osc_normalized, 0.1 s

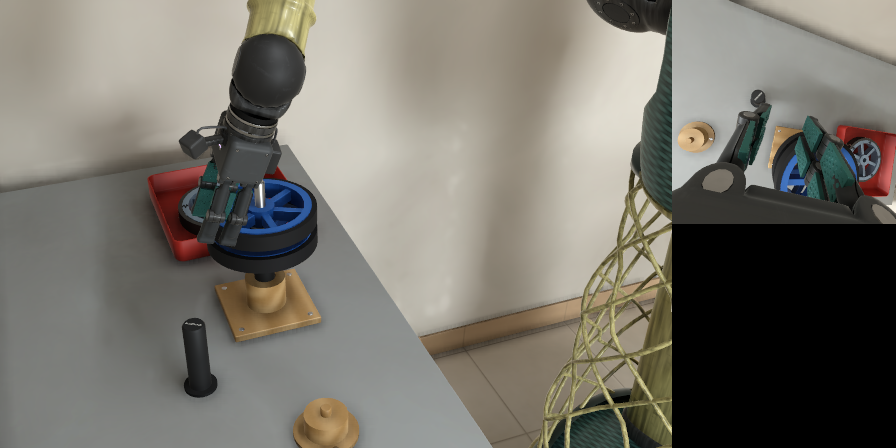R 743 -416 252, 22 -28 -93, -48 -87 14, 44. Camera 1294 385 868, -58 -60 -55, -72 70 0

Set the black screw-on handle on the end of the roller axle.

[0.066, 0.015, -0.049, 0.051, 0.078, 0.113, 0.21]
